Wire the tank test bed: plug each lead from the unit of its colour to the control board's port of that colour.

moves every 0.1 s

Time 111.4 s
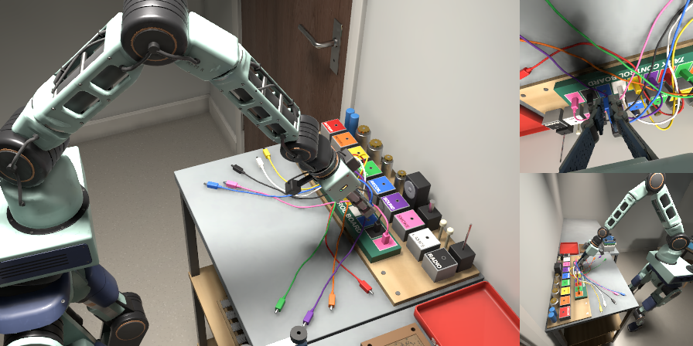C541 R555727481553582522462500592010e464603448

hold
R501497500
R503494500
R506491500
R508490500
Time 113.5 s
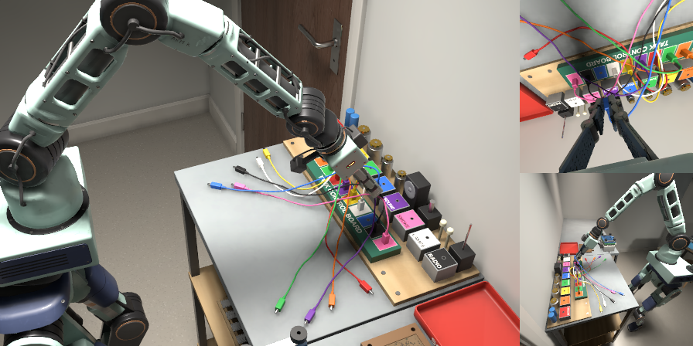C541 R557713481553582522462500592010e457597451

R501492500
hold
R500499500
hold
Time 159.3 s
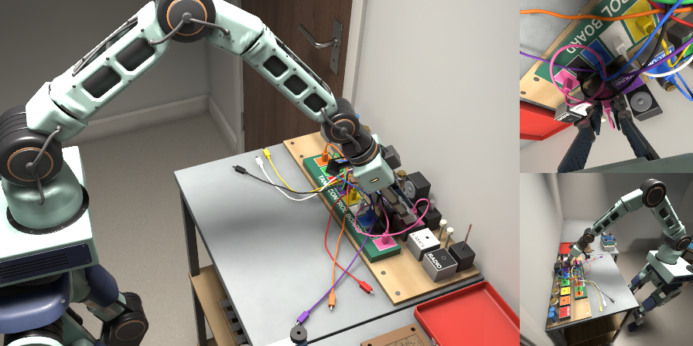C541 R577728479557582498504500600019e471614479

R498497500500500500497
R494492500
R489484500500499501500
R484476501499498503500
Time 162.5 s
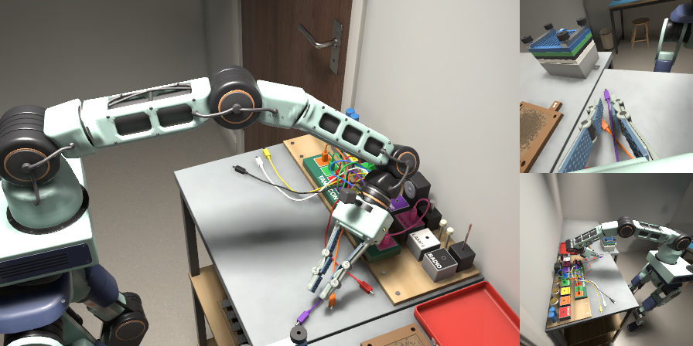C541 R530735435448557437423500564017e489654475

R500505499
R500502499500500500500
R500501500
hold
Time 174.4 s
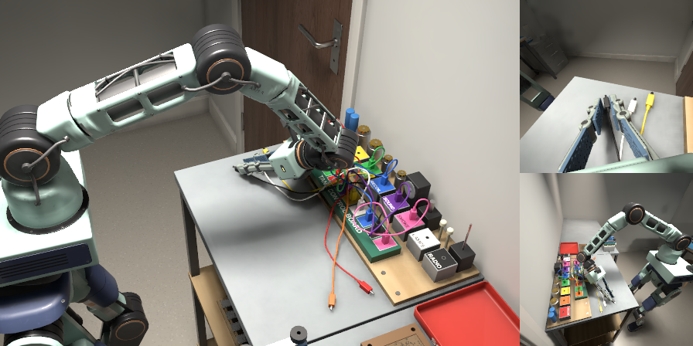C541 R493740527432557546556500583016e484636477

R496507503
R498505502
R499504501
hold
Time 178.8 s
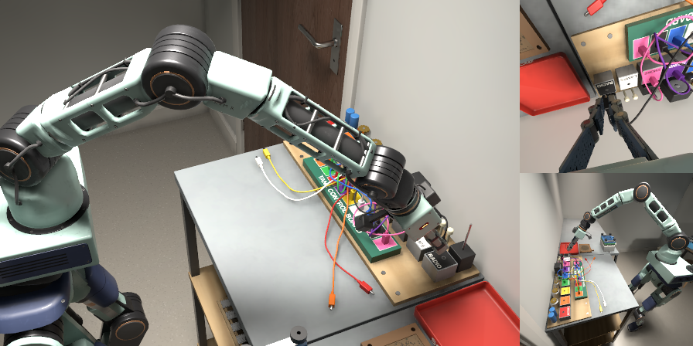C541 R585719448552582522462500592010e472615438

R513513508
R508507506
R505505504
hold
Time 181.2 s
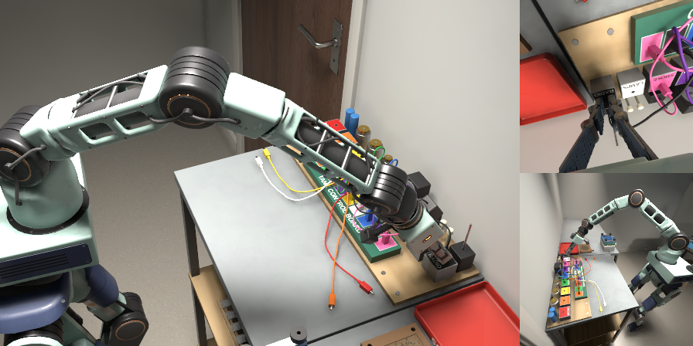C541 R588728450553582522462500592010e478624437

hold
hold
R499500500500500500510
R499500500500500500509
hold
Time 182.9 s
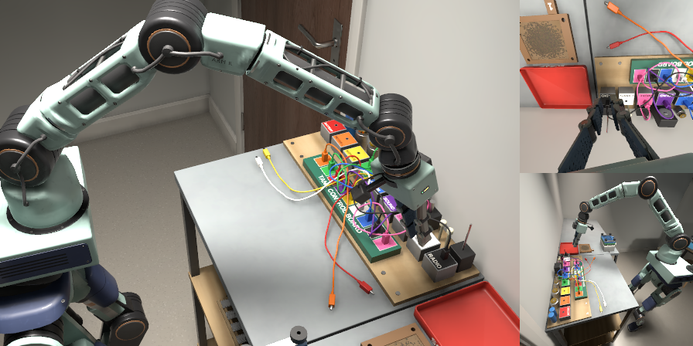C541 R572708446530595503443516581016e470609452

R477493501487492511500
R476495502486491511500
R475497504486491511500
R475500504486492511500
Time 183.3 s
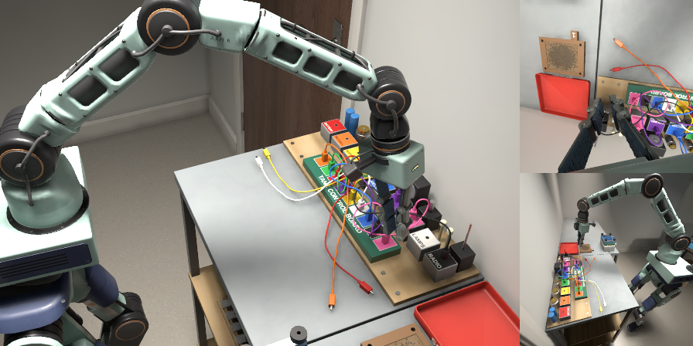C541 R561705446516598486431521569016e468607461

R475502504486492511500
R476504505487492511500
R476505504487491511500
R476507504487491511500
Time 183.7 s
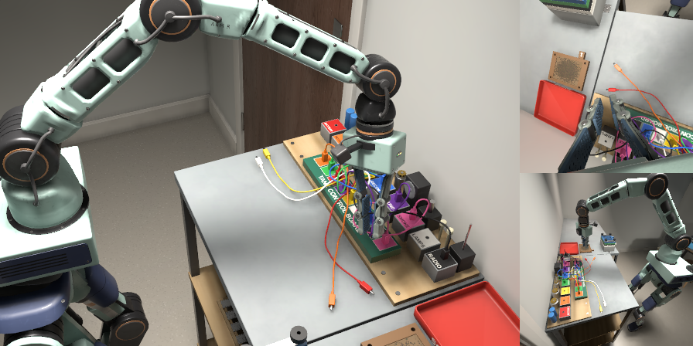C541 R551707448504595468419522555016e467607469

R477509504487492511500
R479512504487492510500
R480516502486492510500
R484519501486492511500
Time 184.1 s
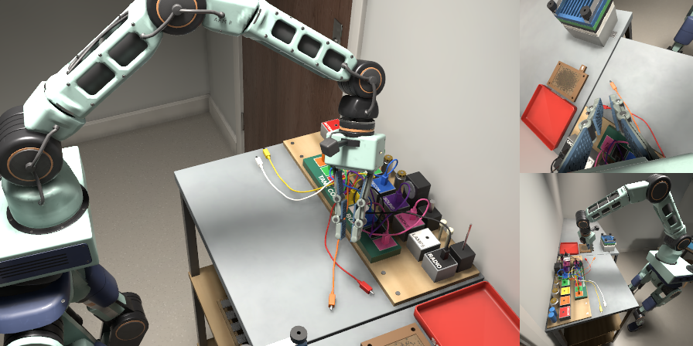C541 R541712449495586449410518540016e468610479

R488522500487492511500
R492525499487491511500
R497526498487491510500
R500527498487492510500
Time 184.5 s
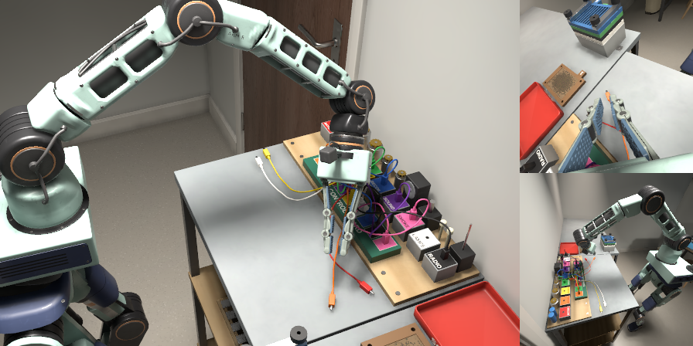C541 R538722449490572432404510525016e473622488

R500528498487492510500
R500525498489493508500
R500521498492495506500
R500515498496497503500
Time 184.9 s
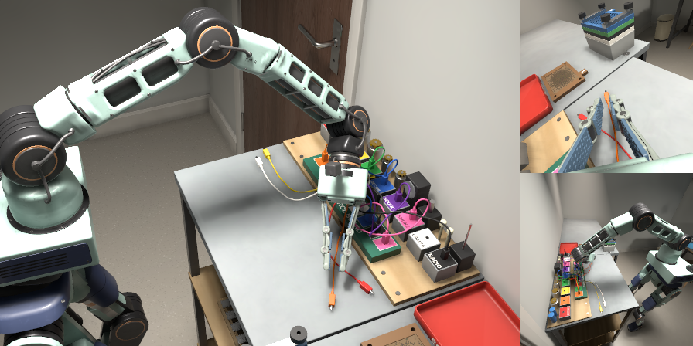C541 R538733448489558420401501515016e478637494

R500510498
R500505499
hold
hold
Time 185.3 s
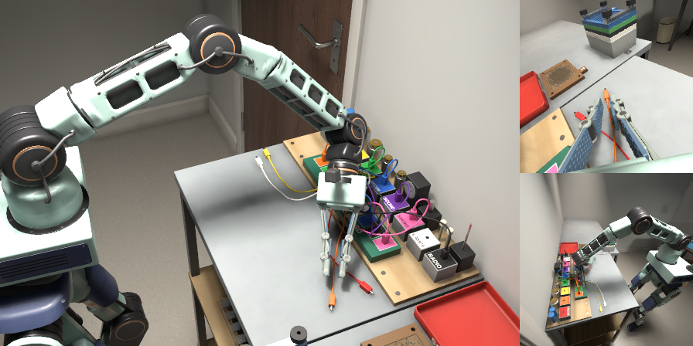C541 R538736448489557419401500513016e479639495

hold
R499502488
R497505477500501500500
R497509477
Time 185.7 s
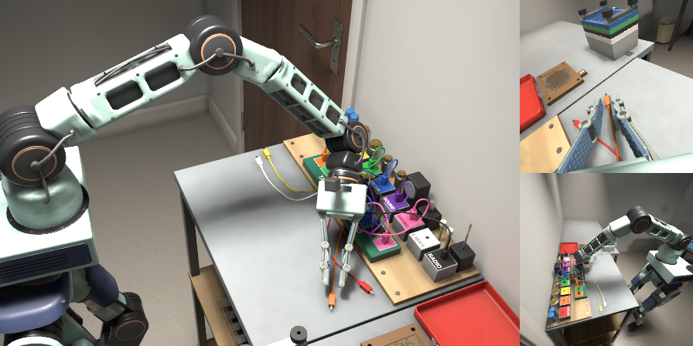C541 R537737441489557419401500514016e479639493

R498511485500501500500
R498510491
R499508495
R499505498
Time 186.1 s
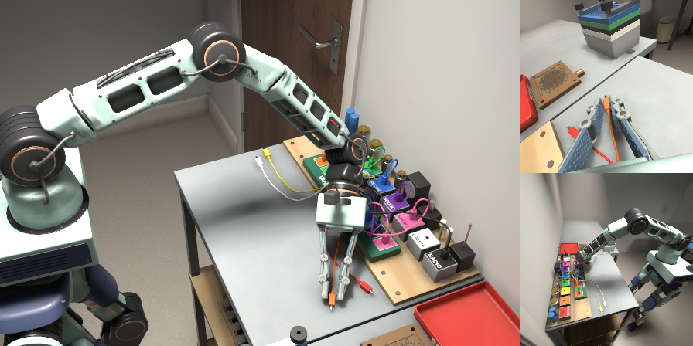C541 R537741438488557419401500515016e481641491

R500503499
hold
hold
R500501500500500500483
hold
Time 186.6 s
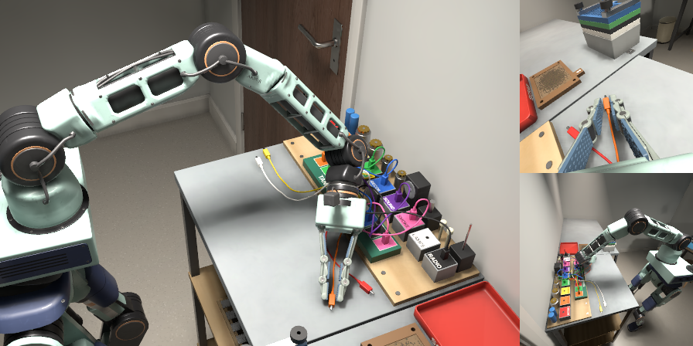C541 R537742438488557419401500515014e481642491

hold
hold
hold
hold
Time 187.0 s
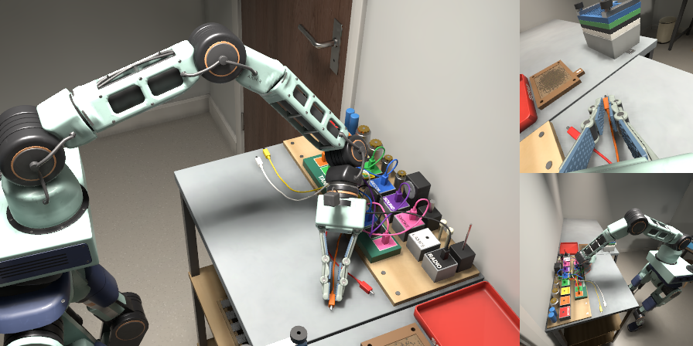C541 R537742438488557419401500515010e481642491

hold
hold
R500494502501500500500
R499486505502501499500
R499475508504503497500
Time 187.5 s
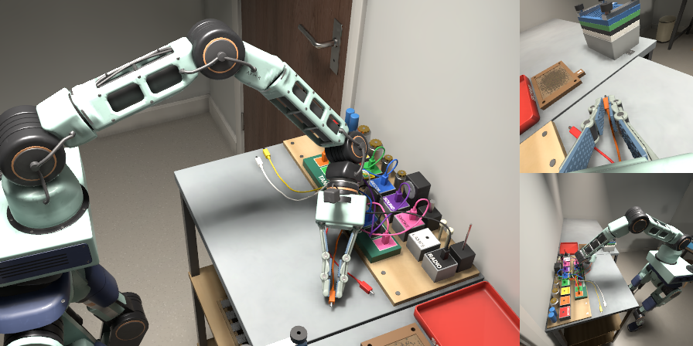C541 R536739439488558420401501515010e480639491

R498467511506504495500
R497459515509506493500
R497455520511508491500
R495460528512509491500
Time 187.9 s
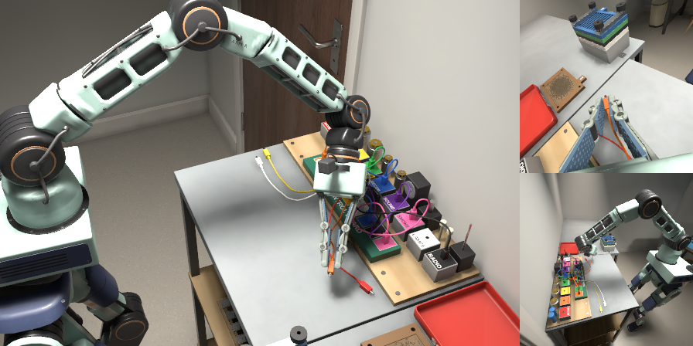C541 R535722445489570429403509524010e473621488

R494466536513509491500
R492474541513508491500
R491481543512508490500
R490486544512508490500
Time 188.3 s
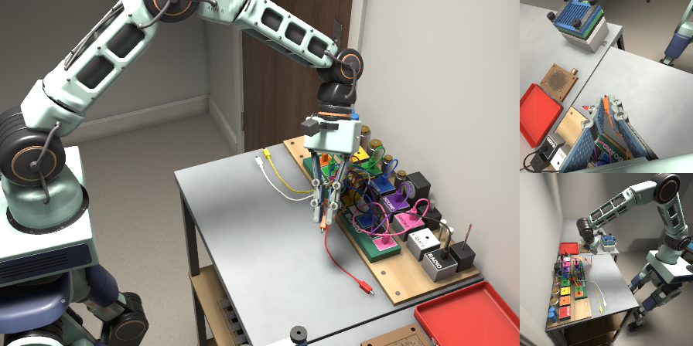C541 R531710462493583445409517538010e463607485

R490489547513508490500
R490492546513509491500
R490494545513509491500
R489496545513508490500
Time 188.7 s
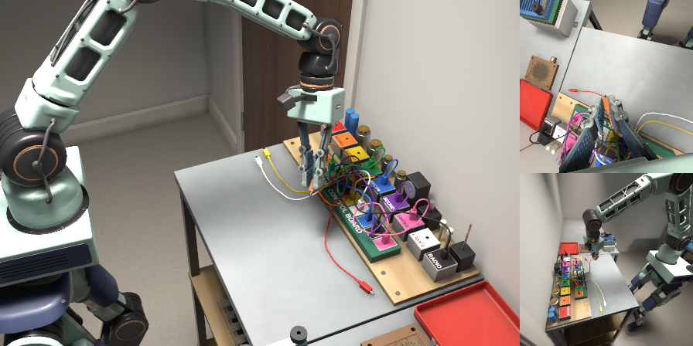C541 R527706483500593463418521553010e454599485

R489496545513508490500
R489497546513508490500
R490498546513508490500
R491499545513508490500
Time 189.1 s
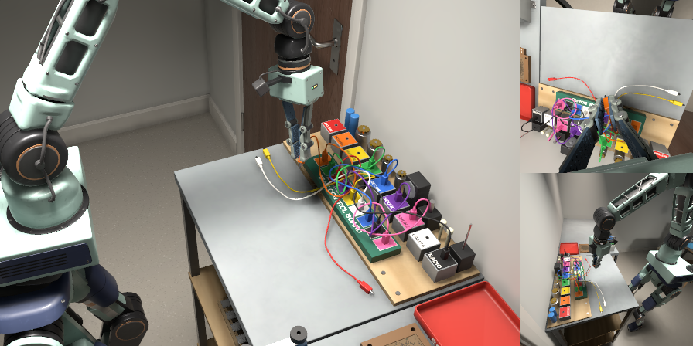C541 R522705503512598481428521566010e444593485

R493499546513508490500
R496500547513508490500
R500501546513508490500
R507503544513508490500
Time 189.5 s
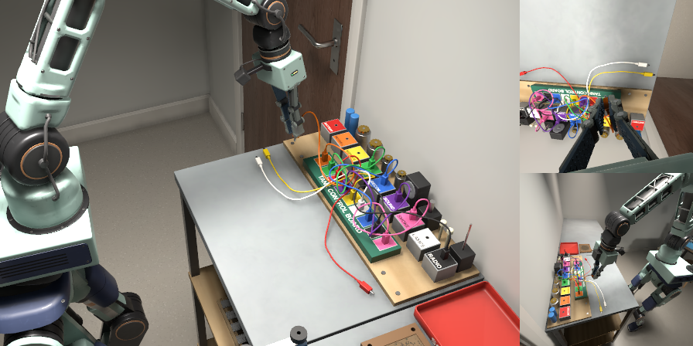C541 R520705523525597498441517579010e438590487

R516504540513508490500
R528507530513508490500
R538510521513508489500
R542515515513507489500
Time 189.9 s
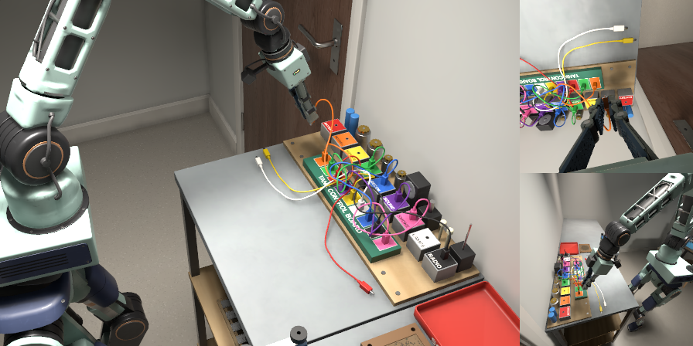C541 R531708538540591512453509588010e441594492

R541520513512507490500
R536524511510506491500
R529523509507504494500
R521518506503502497500
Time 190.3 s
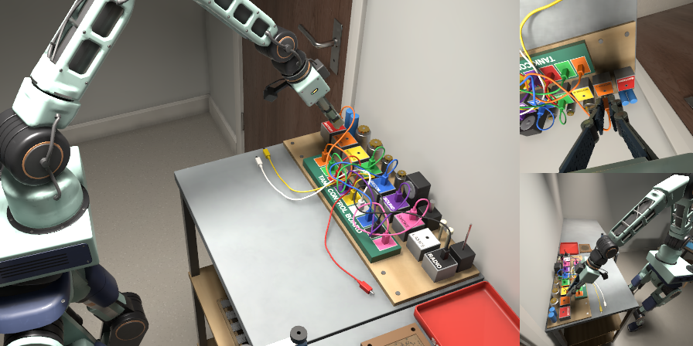C541 R546718543552583521461500592010e450603498

R515513504
R509508502500500499500
R505504501
R502502500
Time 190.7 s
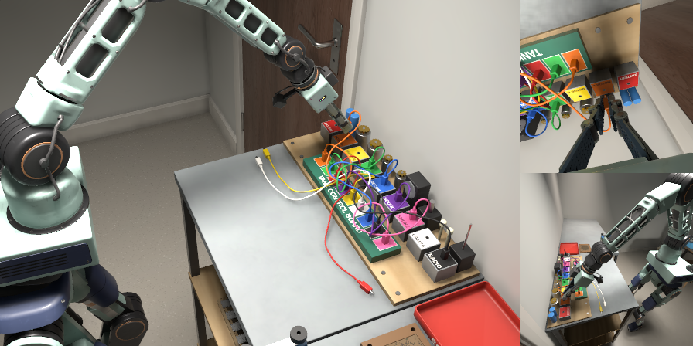C541 R550722545553582522462500592010e454607500

hold
hold
hold
R500505500
R500509499
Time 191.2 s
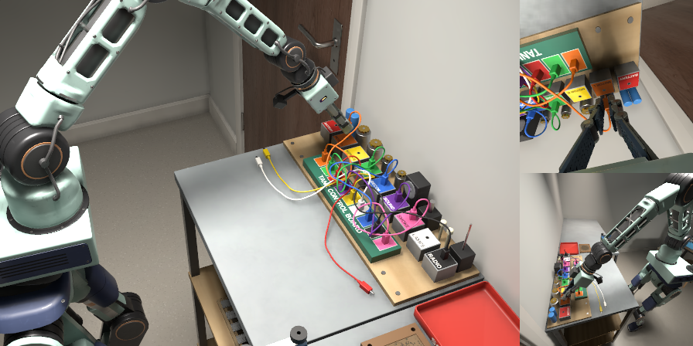C541 R550722545553582521462500592010e454608500

R500510499
R500507499
R500506500
R500506500
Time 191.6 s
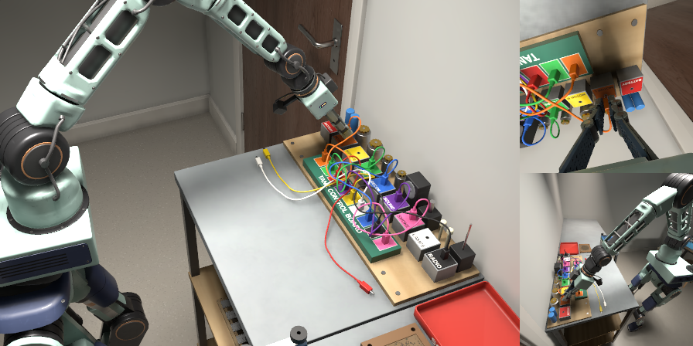C541 R551726545553582522462500592010e455609501

R499507500500500501500
R498510500
R498514500499500502500
R498518499
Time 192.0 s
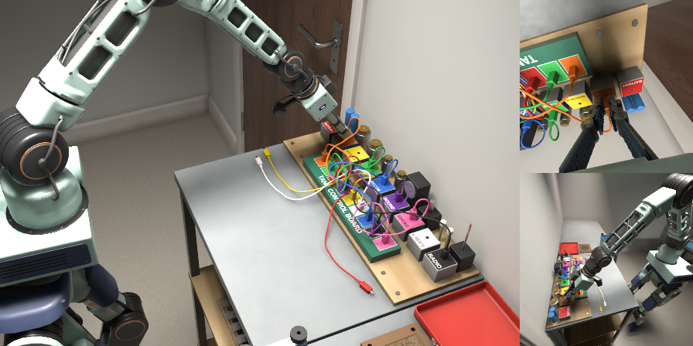C541 R550727545554581522462500592010e456610501

R498518499499500503500
R498514499
R499508500499500502500
R499504500
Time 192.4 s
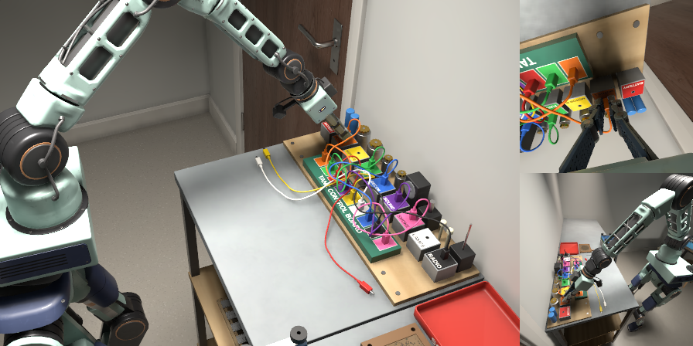C541 R550728545554581522462500592010e456611502

R500501500
R500499500499500501500
R500499500500500500500
hold
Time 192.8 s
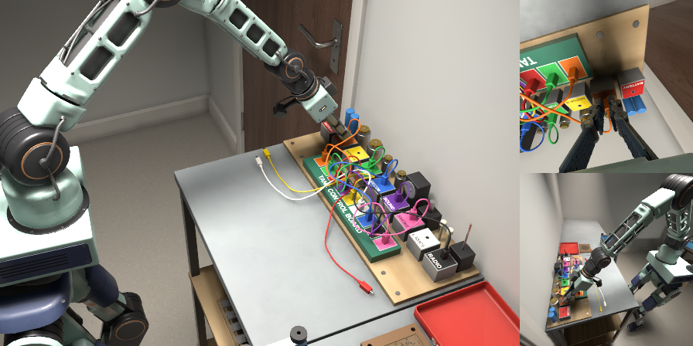C541 R551728545553582522462500593010e456611501

hold
R500499500500500500510
R500499500500500500509
hold
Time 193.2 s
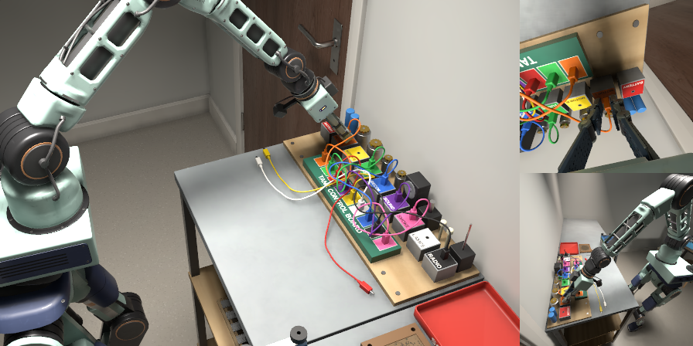C541 R551728545553582522462500593020e456610501

hold
R499499500500500500497
R496495499
R492489497
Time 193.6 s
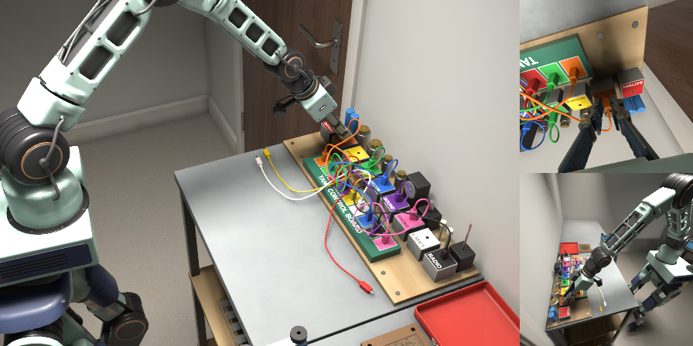C541 R550727544553582522462500593017e456609501

R488480495501502502500
R485475494502504505500
R485475494504507510500
R486478495505510513500
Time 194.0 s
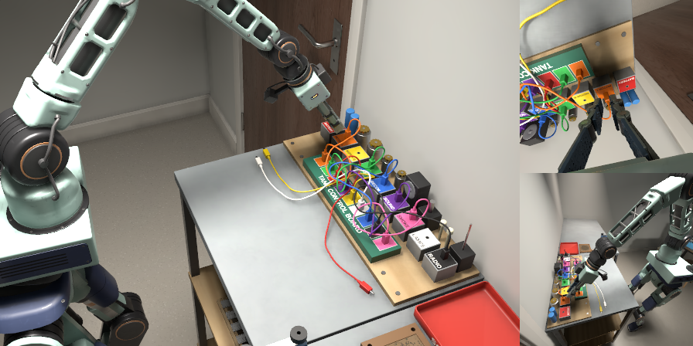C541 R544717542548585522468494595017e451602495

R487481496506511514500
R486483496506511515500
R485485494506510514500
R483488492507510514500
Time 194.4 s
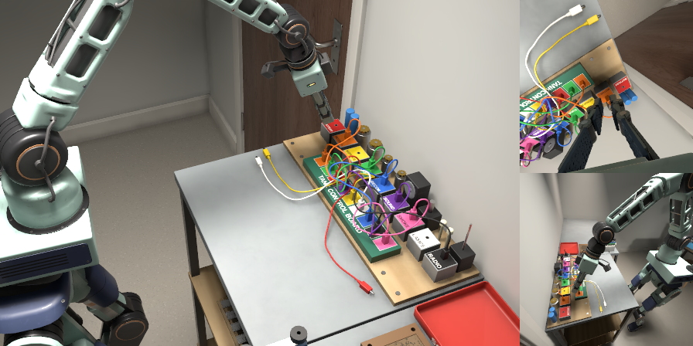C541 R537710540533592523487480597017e450598488

R483491491506511514500
R482492491506511515500
R482495491506511514500
R482497490506511514500
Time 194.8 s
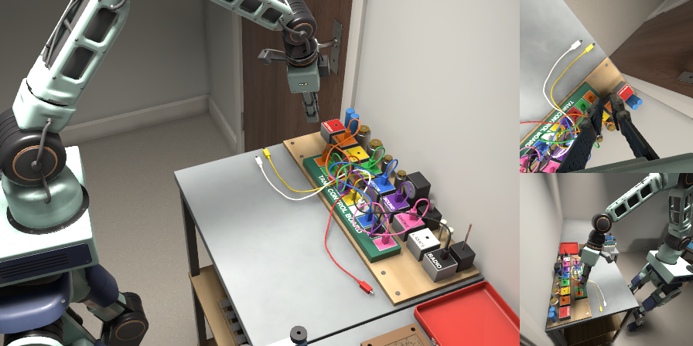C541 R530706535517595527509471595017e450595482

R482499490506510514500
R483500489506510514500e502499491
R482502489507511514500
R482503490507511514500
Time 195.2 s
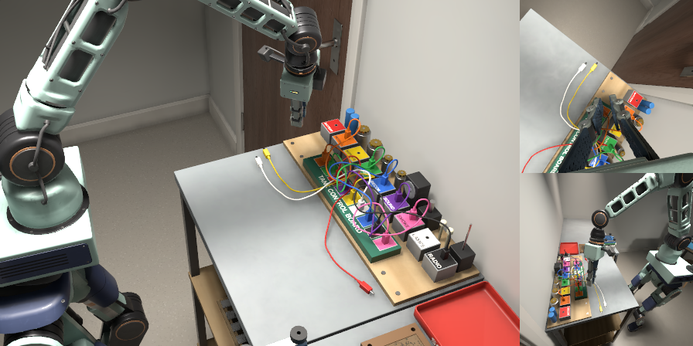C541 R521706531502594535531466589017e451595477

R483504489506510514500
R483505490506510514500
R483507490506511514500
R484508490506511514500
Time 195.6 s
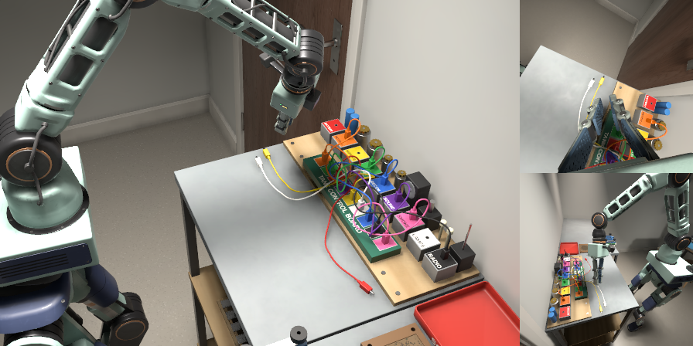C541 R514708526489589544552467579017e454595473

R485511491506510514500
R486513492506511514500
R487516494506511514500
R489518496506511514500
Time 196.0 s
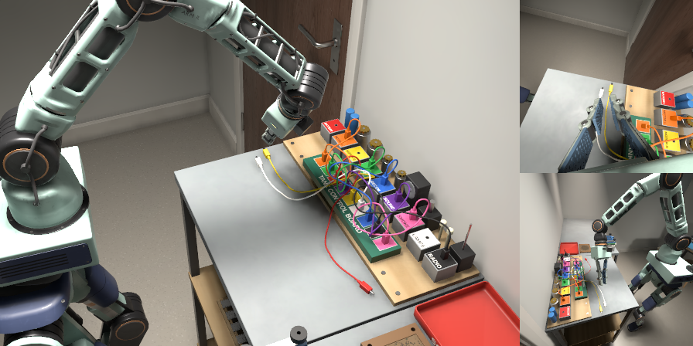C541 R508714523480581555570473566017e459599468

R492520498506510514500
R496522499506510514500
R499522501507511514500
R500523502507511514500
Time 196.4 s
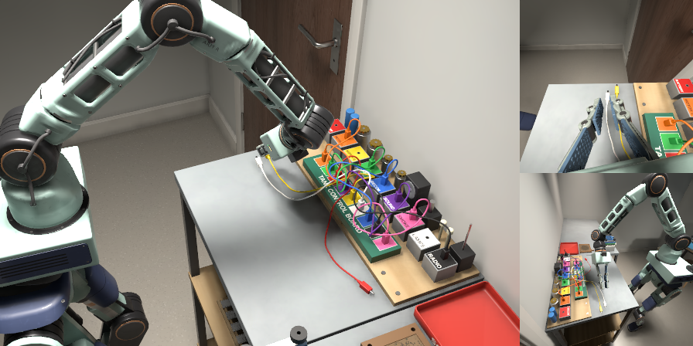C541 R505723522473570566584485551017e469608464

R500524502506511514500
R501523503505511513500
R500520503504508510500
R500517502503505506500
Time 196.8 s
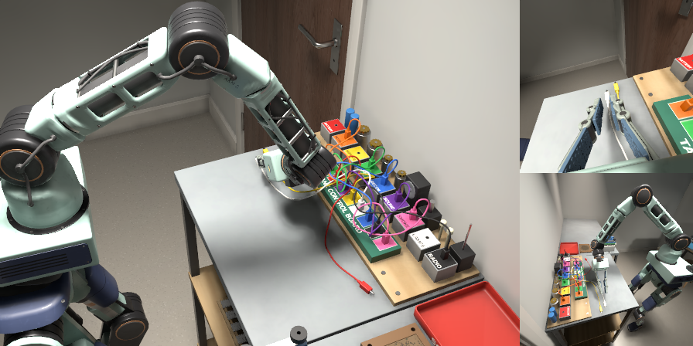C541 R506733523471559575593498538017e478619461

R500512502502503503500
R500507501
R500503500
hold
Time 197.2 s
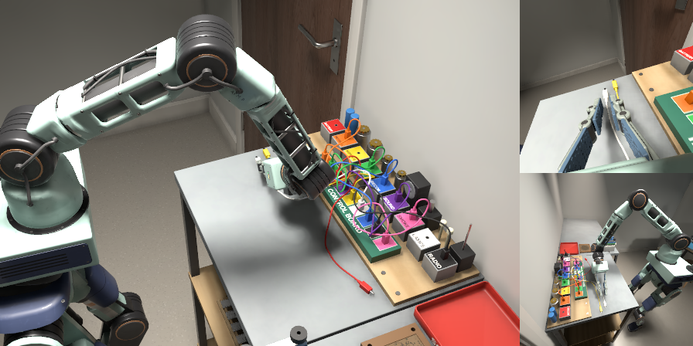C541 R505737524471557577594500535017e480623460

hold
R495503511500502500500
R490505521500504500500
R490508521499503500500
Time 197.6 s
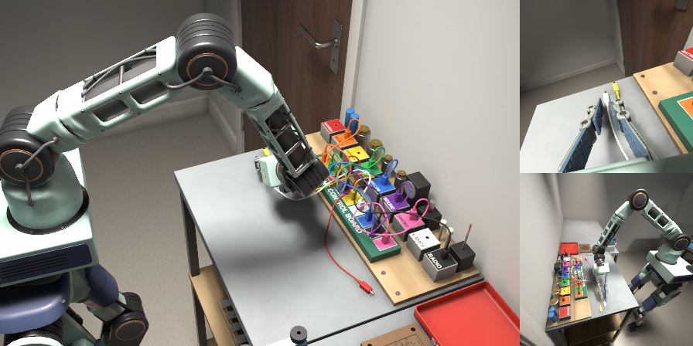C541 R503738529473557578595500532017e480623461

R493510516499502500500
R497510509
R499507504
R499504502
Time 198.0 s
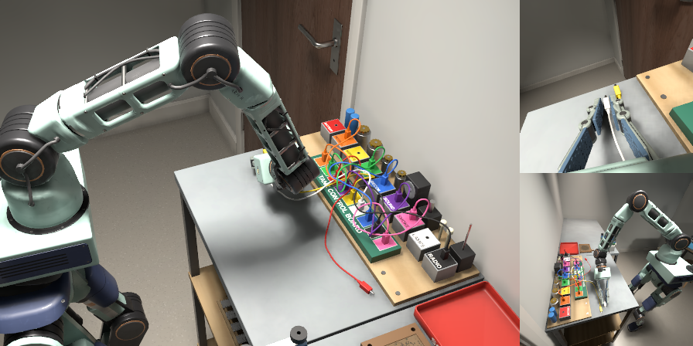C541 R502742533475558578595500531017e481625463

R499503502
hold
R500501500
R500501500500501500483
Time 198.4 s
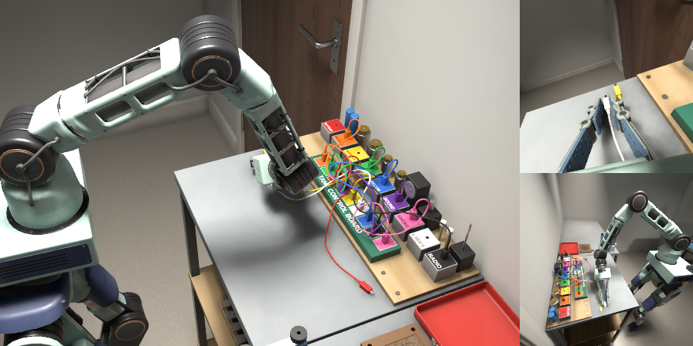C541 R501743534475557578595500531016e481625463

hold
R500501500500500500500
hold
hold
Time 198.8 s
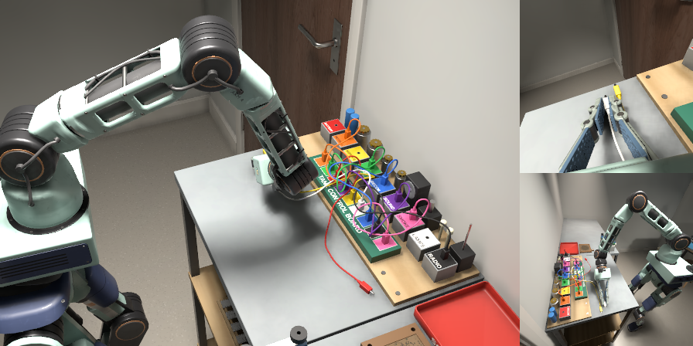C541 R501743534475557578595500530011e481625463

hold
hold
hold
R501494498
R503487495499499498500
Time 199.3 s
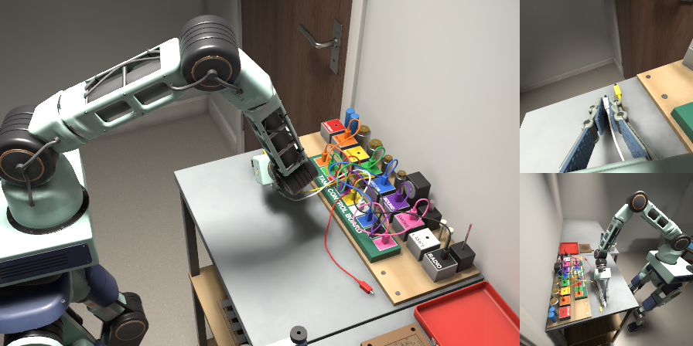C541 R501742533475557578595500530010e481624463

R505476493498496495500
R506468492496493492500
R508461489495491489500
R509459487494489488500
